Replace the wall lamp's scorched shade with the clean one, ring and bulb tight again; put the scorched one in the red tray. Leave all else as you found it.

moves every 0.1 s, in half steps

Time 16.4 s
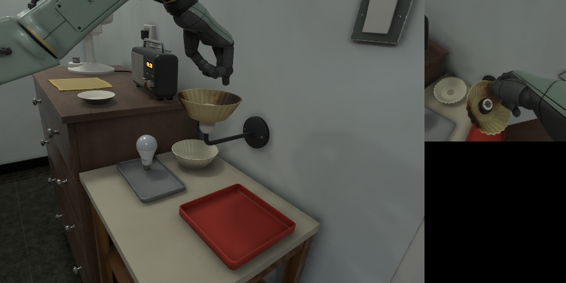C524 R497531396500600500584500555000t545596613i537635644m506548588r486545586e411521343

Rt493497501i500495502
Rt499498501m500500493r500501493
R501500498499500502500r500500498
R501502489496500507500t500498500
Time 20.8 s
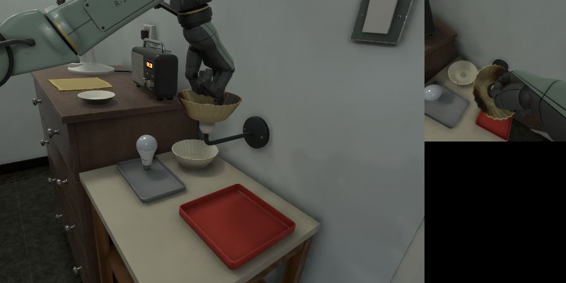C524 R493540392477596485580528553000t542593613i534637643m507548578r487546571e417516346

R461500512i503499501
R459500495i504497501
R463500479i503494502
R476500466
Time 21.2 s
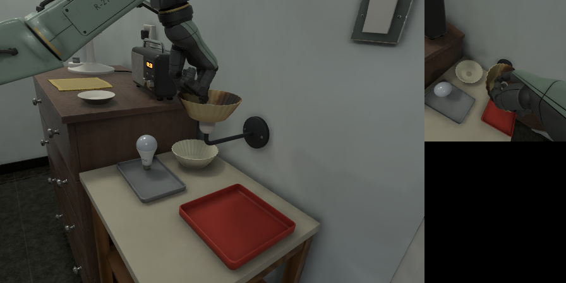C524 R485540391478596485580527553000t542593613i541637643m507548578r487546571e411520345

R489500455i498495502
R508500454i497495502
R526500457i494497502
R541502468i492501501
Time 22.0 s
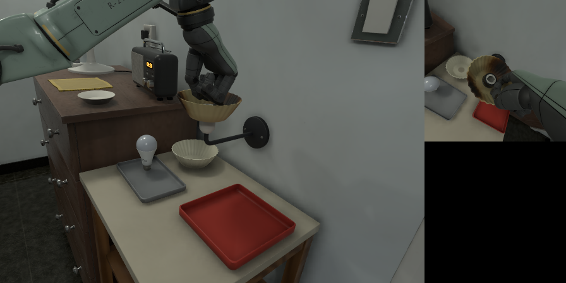C524 R495541383476596485580528552000t542593613i533630646m507548578r487546571e417518341

R512498544
R494498547
R484498541i502500500
R487498532i503498501
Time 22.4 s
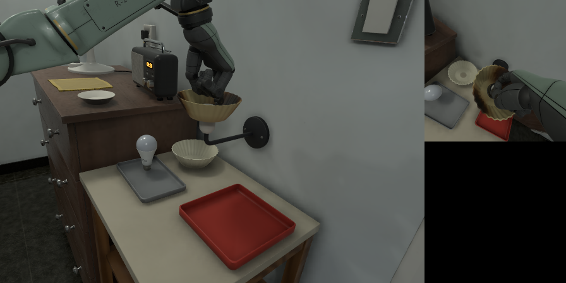C524 R494541392477596485580528553000t542593613i535636643m507548578r487546571e417516346

R495494525i503497501
R501480514505500496500i502497501
R501468503508500491500
R503466499512500484500i500499501
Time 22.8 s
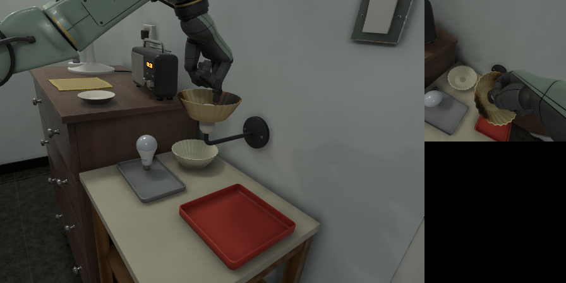C524 R494536395482598489582521554000t542593613i537632645m507548578r487546571e416516347

R506470501512500479500
R510476503512500479500
R510486506513500482500
R509492505511500485500
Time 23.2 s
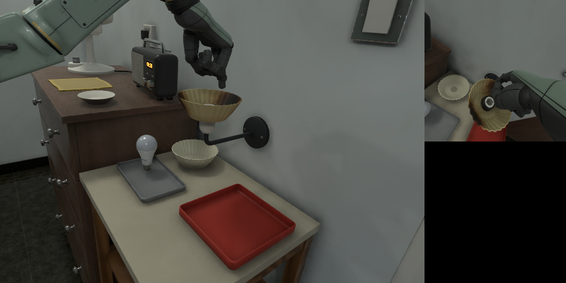C524 R496531396496600497583505555000t542593613i537632645m507548578r487546571e412520344

R506494501508500491500
hold
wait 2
Rt500500501
Rt499492510i499499501m500500505
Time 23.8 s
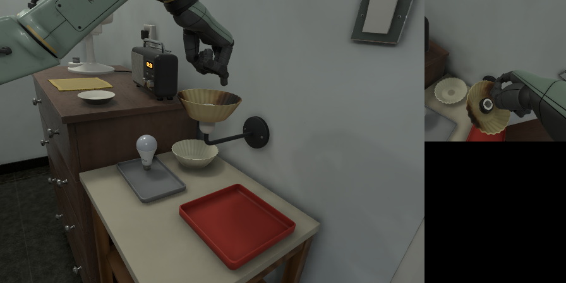C524 R497531396500600500584500555000t542593613i537632645m507548578r487546571e411521343

R500500500t496468528i497497502m500500525r500500502
Rt488425537i495495503m500531561r500501505
Rt484414525i495494503m501569563r500502507
Rt483435506m501566539r500503507
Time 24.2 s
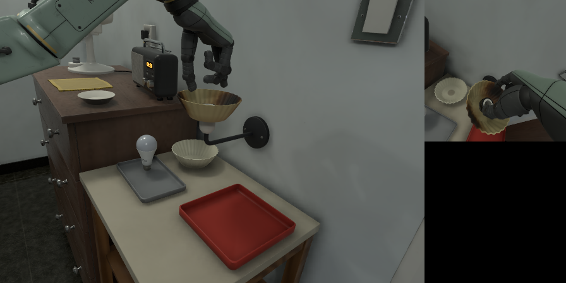C524 R497531396500600500584500555035t534541650i533629648m506561628r487546574e411521343

Rt488462495m501541509r500502504
Rm501520500
hold
hold
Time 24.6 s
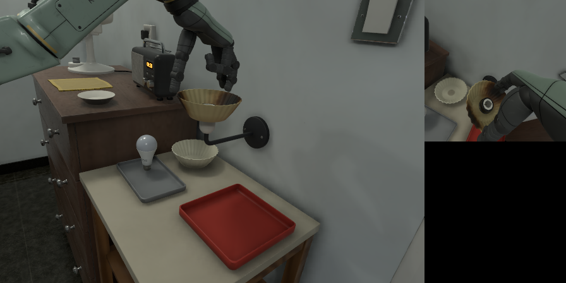C524 R497531396500600500584500555115t520489648i531625649m508622650r487548580e411521343

Rt500499500
Rt500508502i500498501m500498500
R500502500t500512502i500494501m500494500
R502504501498498499500t500513501i500491501m500491500
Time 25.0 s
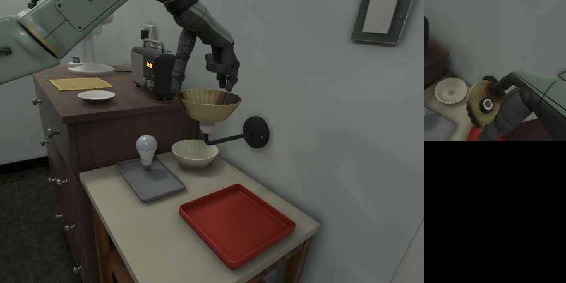C524 R497531396500600500584500555109t519494649i531622650m508623650r487548580e411521343

R502504501t500510500i500491500m500490500
R503502504t500509500i500491500m500490500
R503502504500498500500t500509500i500491500m500490500
R503502502500496500500t500510500i500490500m500489500
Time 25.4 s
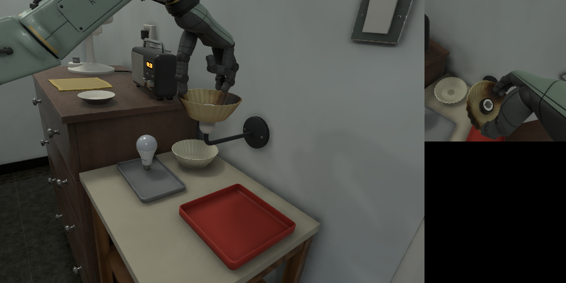C524 R498532397500600500583500556083t519507649i531609650m508609650r487548580e411521343

R503504502t500510500i500490500m500489500
R505504503500496500500t500509500i500490500m500489500
R507504504t500508500i500490500m500489500
R507504504501496498500t500501500i500491500m500495500
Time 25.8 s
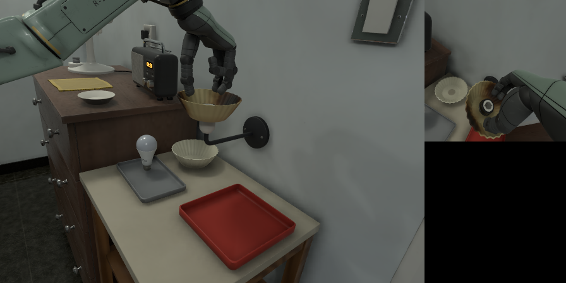C524 R499532397500600499581500558058t519519649i531596650m508595650r487548580e412520343

R505506503500496500500t500501500i500495500m500495500
R505506503500496500500t500503500i500497500
R505504503500496500500t500504499i500497499m500497499
R505506503500496500500t500500499i500499500m500499500
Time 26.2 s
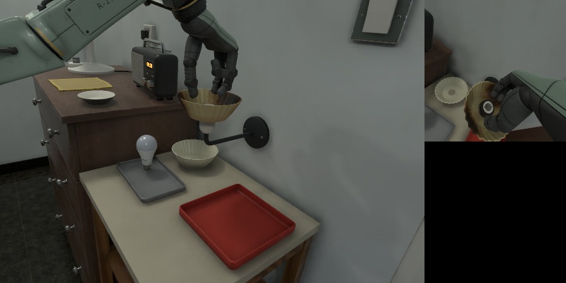C524 R500534398500600500579500561051t519521649i531590650m508590650r487548580e413520343

R505510503502496501500t500501500
R505512503502496501500i500501500
R503512502500496500500t500501500
R503512502
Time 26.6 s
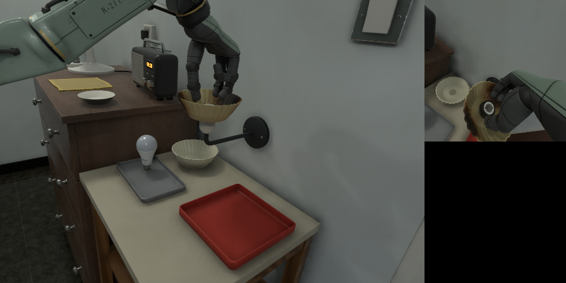C524 R501536399500600500577500563048t519522649i531590650m508590650r487548580e413519343

R502514501501498498500
R502516501501498498500
R500518500500498500500
R502518501
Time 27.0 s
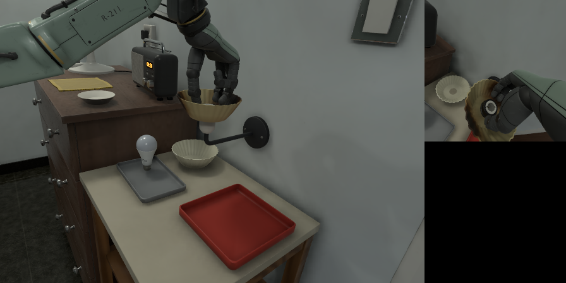C524 R502539399500600500576500565049t519522649i531590650m508590650r487548580e412520342

R502518501
R500516500
R500514500
R500510500
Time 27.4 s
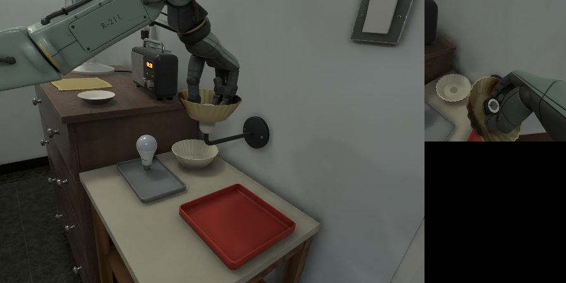C524 R502543399500600500576500565049t519522649i531590650m508590650r487548580e411521342

hold
hold
Rt500502500i500497500m500497500
Rt500506500i500494500m500494500
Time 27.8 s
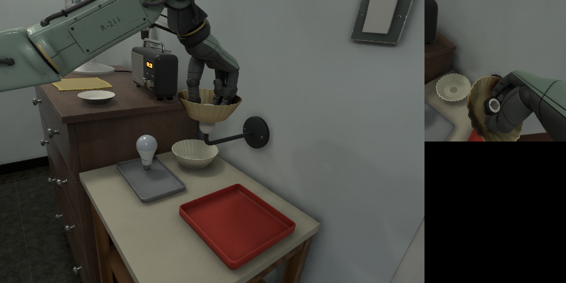C524 R502544399500600500576500565048t519523649i531589650m508589650r487548580e411521342

Rt500509500i500491500m500491500
Rt500510500i500499500m500498500
R500500500t500505499i499497499m500497498r500500499
Rt501515497i499492498m500493497r500500497
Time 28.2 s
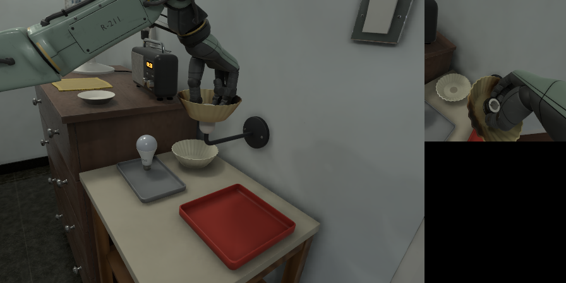C524 R502544399500600500576500565040t519527649i531587650m508586650r487549579e411521342

Rt502523494i498487497m500487496r500500496
Rt502523494m500488496
Rt502525493i498486497m500486496r500500497
Rr500500497
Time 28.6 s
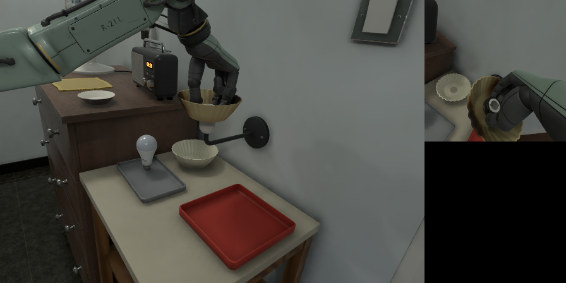C524 R502544399500600500576500565038t519528649i531585650m508585650r487549575e411521342

Rr500500497
R500496500r500501497
R502494501
R502490501r500501497
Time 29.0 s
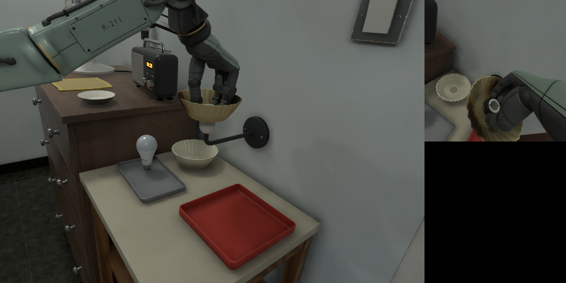C524 R502544399500600500576500565038t519527649i531584650m508584650r487550571e411521342

R500488500
Rr500501497
hold
hold
R500494500t502517496i499491498m499492497r500501500
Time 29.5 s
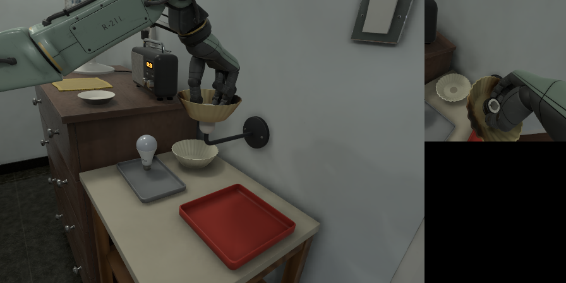C524 R502544399500600500576500565038t519527649i531584650m508584650r487551568e411521342

R500498500t500504499i500498499m500498499r500500501
Rt499500500i500501500m500501500
R500498500500502500500t499500500
R498500499500510500500t500501500i500501500m500501500
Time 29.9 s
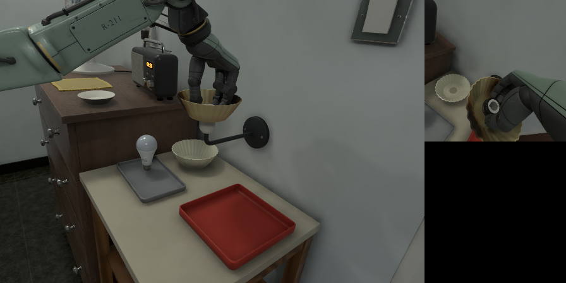C524 R502543400500600500577500564042t519524649i531586650m508585650r487551568e411521342

R497502501500522500500t501500500i500501500m500501500
R497498501499542502500t501497500i500504500m500504500
R497492501499560502500i500504500
R496490503498570499500i500502500m500503500r500499501
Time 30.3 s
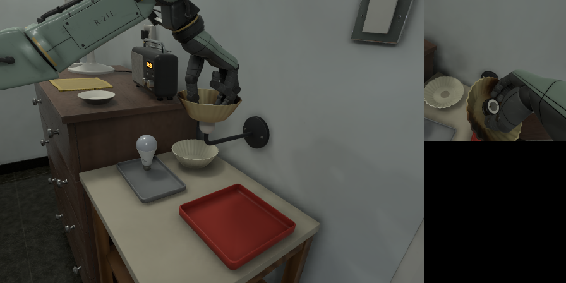C524 R502543400500600500589500545046t520523649i531588650m508588650r487551569e409522345

R496492503498576499500t500500499r500498505
R499494502498578499500t500501500r500499506
R499498502497578501500t500501500r500499507
R501502503499578502500r500500506
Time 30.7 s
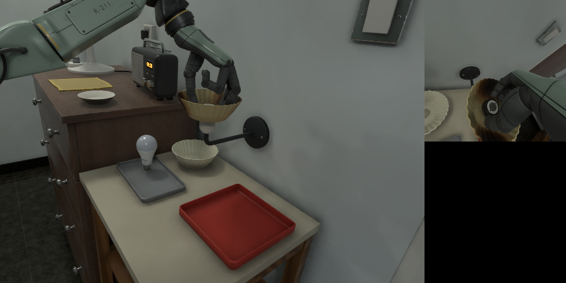C524 R502541400500600501598500481048t520522649i531589650m508590650r487549575e408518354

R501508503498580499500
R502510501498578499500r500500502
R500512500497572501500
R500510500499558502500t500504500i500496500m500495500r500500501
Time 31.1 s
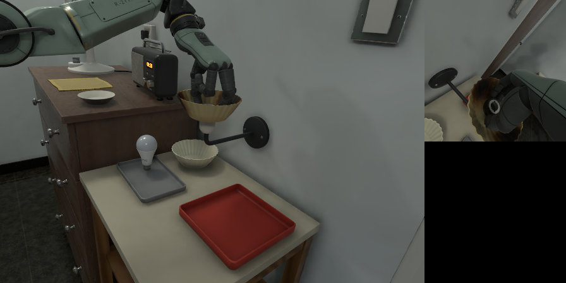C524 R502543400500600500572500430048t520523649i531589650m508590650r487549579e414508364

R501506498499540502500t500507500i500493500m500492500
R501502498499522502500t500510500m500498500
R500500500500508500500t500501500i500499500m500498499
R498500499500496500500t501509498i499497499m500494498r500500498
